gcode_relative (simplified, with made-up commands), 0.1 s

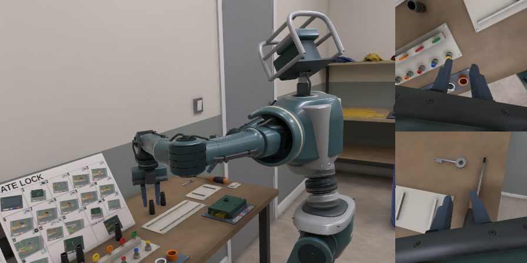R 536 -177 68, 56 23 -79, 38 -93 0, 30. L 399 387 147, 1 -1 -100, -64 -77 0, 30. Base. Camera -338 1141 595, 57 -80 -21, -82 -57 -5

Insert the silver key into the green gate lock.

T1 G91 G1 X10.2 Y5.1 Z0.4 A-0.3 B0.7 C6.2 S19.5
